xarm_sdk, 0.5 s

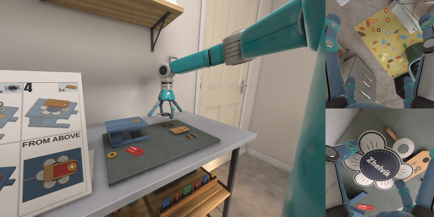R 525 -483 898, 0 1 -100, -96 26 0, 77, tips 0 -45 123, 94 0 110, 0 45 123, -94 0 110. L 335 278 1127, 0 -1 -100, 0 -100 1, 126, tips 0 73 123, 73 0 123, 0 -73 123, -73 0 123. Base. Head -46 13. Camera 142 -67 1059, 68 -70 -22, -71 -70 0
right.set_servo_cartesian([525.0, -483.1, 897.9, 179.9, 0.6, -105.2])
right.set_gripper_position(520)
right.move_thumb(0.0, -45.3, 123.5)
right.move_index(94.3, 0.0, 110.3)
right.move_middle(0.0, 45.3, 123.0)
right.move_ring(-94.2, 0.0, 110.4)
left.set_servo_cartesian([335.3, 277.9, 1126.6, 179.6, 0.1, 0.0])
left.set_gripper_position(850)
left.move_thumb(0.0, 72.7, 123.1)
left.move_index(72.8, 0.0, 123.1)
left.move_middle(0.0, -72.8, 123.1)
left.move_ring(-72.8, 0.0, 123.1)
base.move(0.0, 0.0, 0.0)
head.move(-45.6, 12.9)

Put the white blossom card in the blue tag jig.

right.set_servo_cartesian([538.1, -367.5, 937.9, 179.7, 5.5, -105.7])
right.set_gripper_position(497)
right.move_thumb(0.0, -44.3, 123.5)
right.move_index(93.9, 0.0, 109.7)
right.move_middle(0.0, 43.2, 122.9)
right.move_ring(-93.8, 0.0, 110.8)
left.set_servo_cartesian([335.3, 278.1, 1126.6, 179.6, 0.0, 0.0])
